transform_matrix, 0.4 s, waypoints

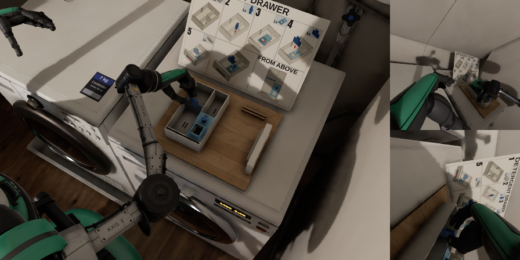R 648 -84 78, 19 -68 -71, 95 32 -5, 18, tips 15 30 124, 24 63 125, 7 63 125, -10 41 64, -21 39 59. L 433 298 248, 6 -90 -44, -99 0 -12, 96, tips 15 12 123, 21 -106 124, 4 -106 125, -13 -107 122, -28 -104 102. Base. Camera 222 -512 978, 34 33 -88, 66 -75 -2
right matrix: -0.257 0.947 0.194 0.648 0.659 0.319 -0.682 -0.084 -0.707 -0.048 -0.706 0.078; gripper: 0.018; thumb: 0.015 0.030 0.124; index: 0.024 0.063 0.125; middle: 0.007 0.063 0.125; ring: -0.010 0.041 0.064; little: -0.021 0.039 0.059
left matrix: -0.109 -0.992 0.057 0.433 -0.443 -0.003 -0.897 0.298 0.890 -0.123 -0.439 0.248; gripper: 0.096; thumb: 0.015 0.012 0.123; index: 0.021 -0.106 0.124; middle: 0.004 -0.106 0.125; ring: -0.013 -0.107 0.122; little: -0.028 -0.104 0.102
base: 0.000 0.000 0.000

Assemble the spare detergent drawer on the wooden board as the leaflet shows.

right matrix: -0.258 0.946 0.195 0.644 0.659 0.319 -0.681 -0.065 -0.707 -0.047 -0.706 0.113; middle: 0.007 0.064 0.125; ring: -0.010 0.040 0.066
left matrix: -0.109 -0.992 0.057 0.433 -0.443 -0.003 -0.897 0.299 0.890 -0.123 -0.439 0.248
